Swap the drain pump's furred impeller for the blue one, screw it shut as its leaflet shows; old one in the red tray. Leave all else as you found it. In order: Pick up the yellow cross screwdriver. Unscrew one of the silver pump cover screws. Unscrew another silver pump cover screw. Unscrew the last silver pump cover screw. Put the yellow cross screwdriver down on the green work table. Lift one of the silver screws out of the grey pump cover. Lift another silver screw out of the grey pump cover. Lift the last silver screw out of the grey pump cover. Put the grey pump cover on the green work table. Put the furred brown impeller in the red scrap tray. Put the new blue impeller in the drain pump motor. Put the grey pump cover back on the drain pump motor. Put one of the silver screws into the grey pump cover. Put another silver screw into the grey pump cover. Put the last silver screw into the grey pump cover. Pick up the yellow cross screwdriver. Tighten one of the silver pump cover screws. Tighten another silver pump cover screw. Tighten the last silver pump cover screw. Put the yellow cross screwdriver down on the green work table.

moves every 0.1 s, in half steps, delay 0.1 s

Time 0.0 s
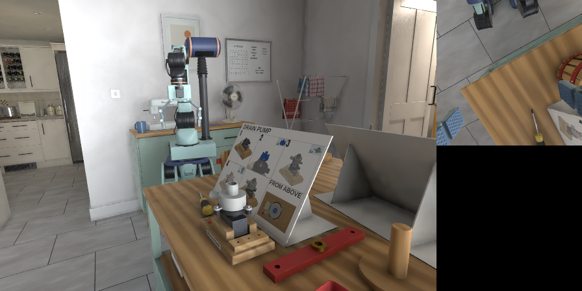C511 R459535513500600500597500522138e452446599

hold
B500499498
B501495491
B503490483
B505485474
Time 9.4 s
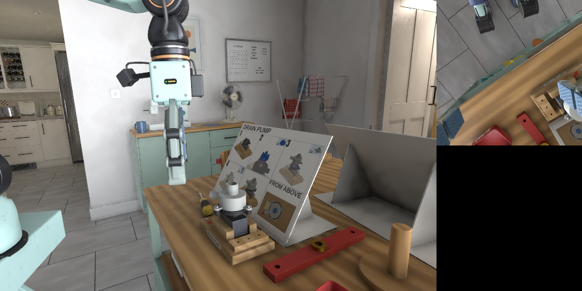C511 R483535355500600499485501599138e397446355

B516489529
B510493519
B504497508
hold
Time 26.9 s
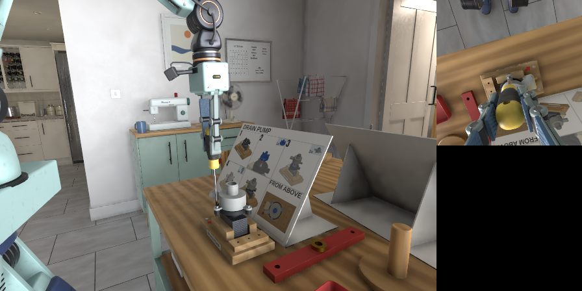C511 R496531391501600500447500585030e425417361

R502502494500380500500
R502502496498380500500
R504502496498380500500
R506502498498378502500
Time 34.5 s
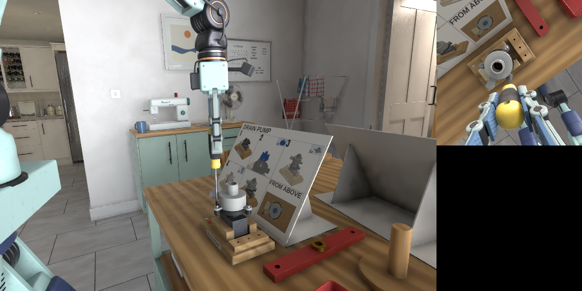C511 R498530392501600500520500402030e433420349

R500502500500474502500
hold
hold
R498494500
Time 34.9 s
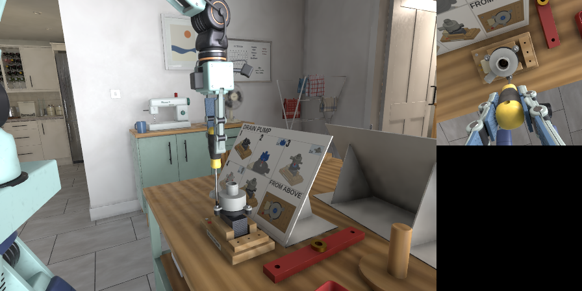C511 R498530392500600500541500409030e434421347

R500488498500508500500
R500488498500550500500
R500496496500596500500
R498500496500614500500
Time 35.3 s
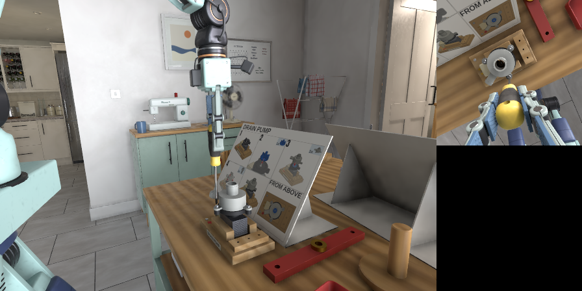C511 R498529392501600500516500401030e433420348

R498500496500618500500
R498498496500620500500
R496498498500620500500
R496500498500618500500
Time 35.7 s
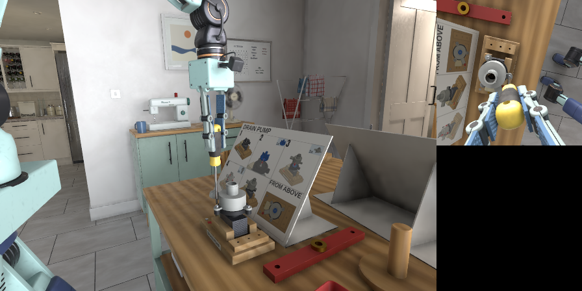C511 R498529391501600500433501425030e430418353

R496500498500620500500
R496498500500618500500
R496498500500618500500
R496500502500618502500
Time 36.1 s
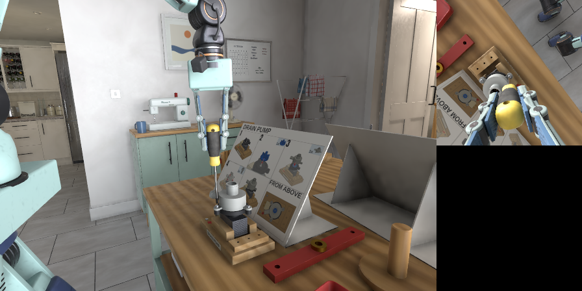C511 R497529391501600500400501505030e427417357

R496500502500620502500
R496500504500620500500
R496500504500620500500
R498500504500620500500
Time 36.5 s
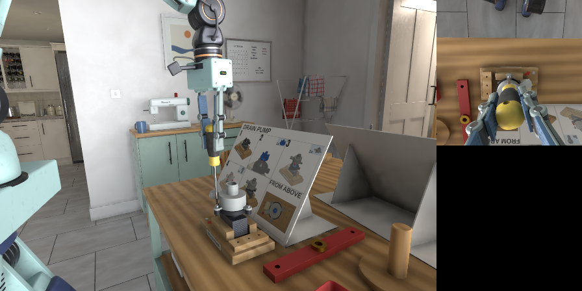C511 R496529391500600500442500582030e425417360

R500500504500620500500
R502498506500618500500
R502498506500620500500
R502500504500618500500
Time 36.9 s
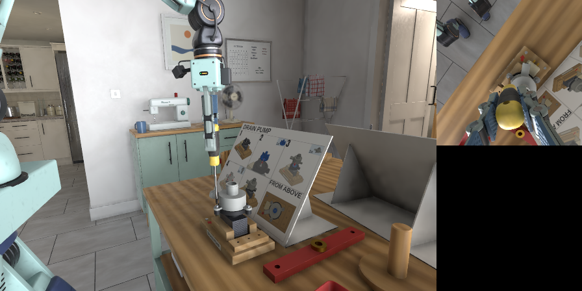C511 R496529392500600500527500596030e424417363

R504500502500620500500
R504500502500620500500
R504500502500620500500
R504498500500622500500
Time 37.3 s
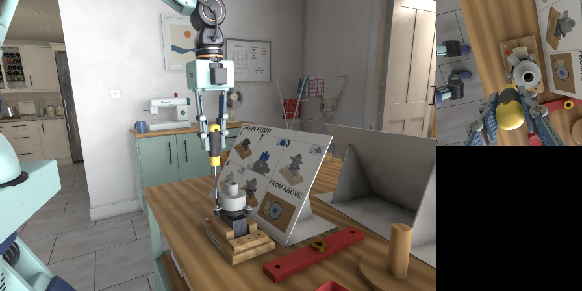C511 R497529393500600500592500539030e424417367

R504498498500620500500
R504500498500620500500
R504502498500620500500
R504502498500620500500
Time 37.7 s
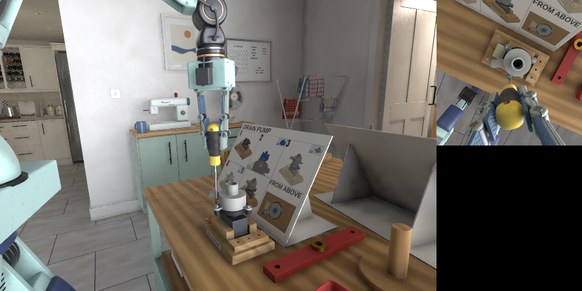C511 R498529392500600500588500452030e423418370

R502502496500612500500e500502508
R500506496500570500500
R500510498498516500500
R500508502500454500500
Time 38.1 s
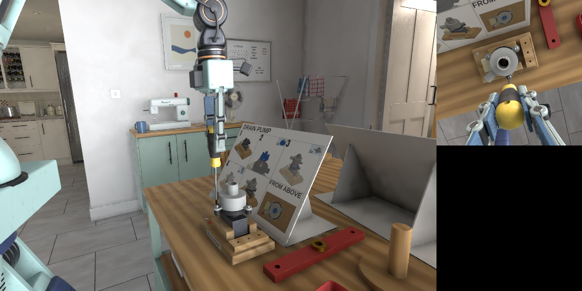C511 R498530392500600500542500409030e423418372

R498504502500406500500
R496502502500386500500
R496502502498380500500
R496502502498378500500
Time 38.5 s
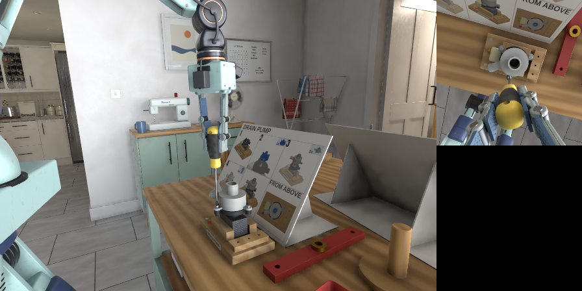C511 R498530393501600500589499455030e424418370

R496502500500380500500
R496502498500380500500
R496502498498380500500
R496502498498380500500
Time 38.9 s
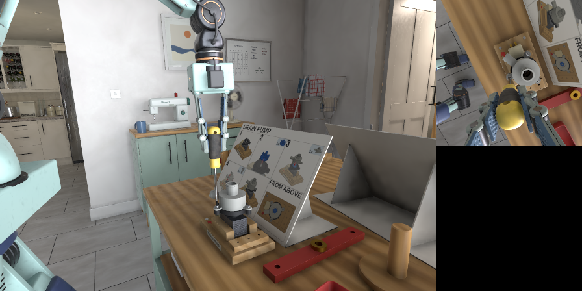C511 R497530393501600501590499543030e424417367

R496502496498380500500
R498502496498382500500
R498502494498380500500
R500502494500380500500
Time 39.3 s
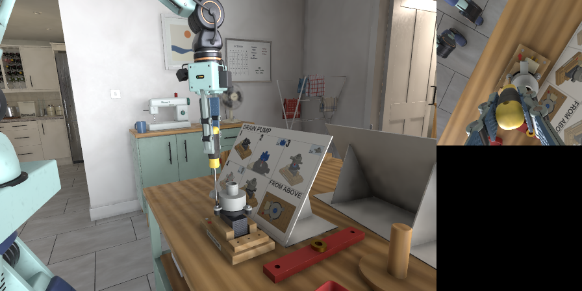C511 R496530392500600500523500597030e425417364

R500502494500380500500
R502502496498380498500
R502502496498382498500
R504502496500382500500
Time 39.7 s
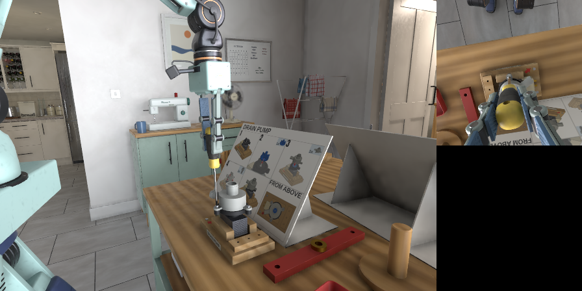C511 R496530391500600500438500579030e426417360

R506502496500380500500
R504502498500380498500
R504502500500380498500
R506502500500378500500e514506476
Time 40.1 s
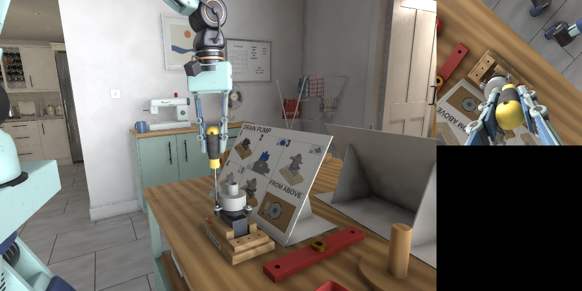C511 R497530391500600500400500501030e428418357

R506502502500380500500
R504502502500380500500
R504502504500382500500
R502502504500380500500
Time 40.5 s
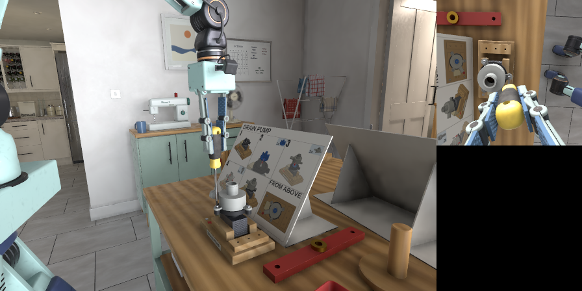C511 R498530391500600500437500422030e431419352

R502502504500380500500
R500502504500380500500
R500502502500390500500
R500502500500428502500
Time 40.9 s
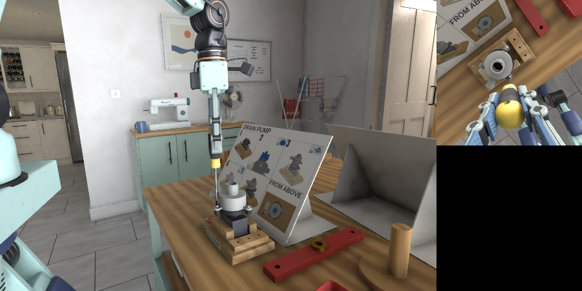C511 R498530392501600500521499402030e434420348

hold
R500502500
hold
R500500500500500500500
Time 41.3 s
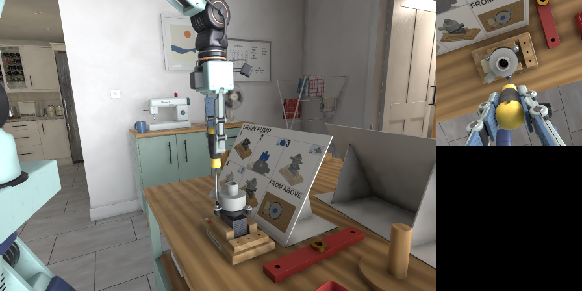C511 R498530392500600500541500409030e435421346

R500494498
R498488500500508500500
R498490498498550500500
R500496496500596500500
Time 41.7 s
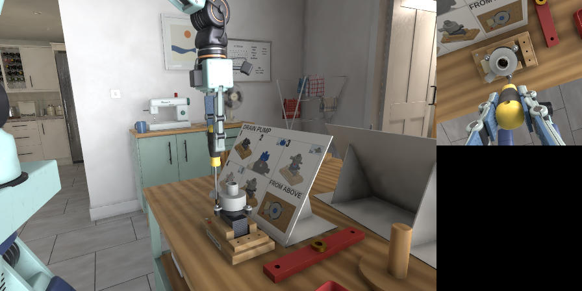C511 R498529392500600500534500406030e434421346

R500498498500614500500
R498498496500618500500
R498498498500620500500
R496500498500622500500
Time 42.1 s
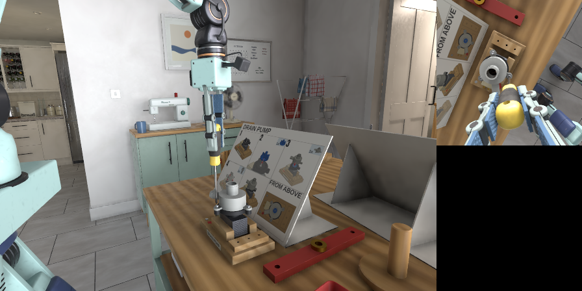C511 R498529391500600500451500413030e431419350

R496500498500618500500
R496500498500618500500
R496498498500620500500
R496498500500620500500
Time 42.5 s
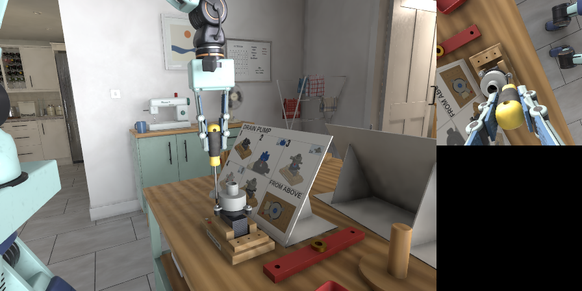C511 R497529391501600500402501483030e428418355

R496500502500620500500
R496500504500620502500
R496500504500620502500
R498500504500618500500
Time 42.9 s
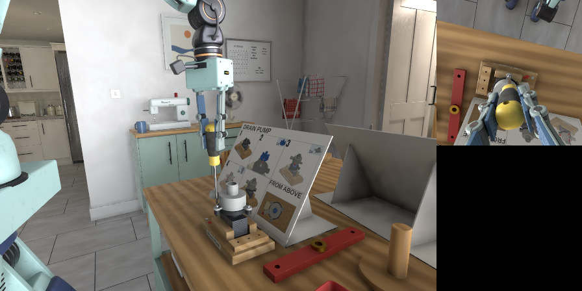C511 R496529391500600500425500566030e426417358

R498500504500620500500
R500498504500620500500
R502498504500620500500
R502500504500618500500
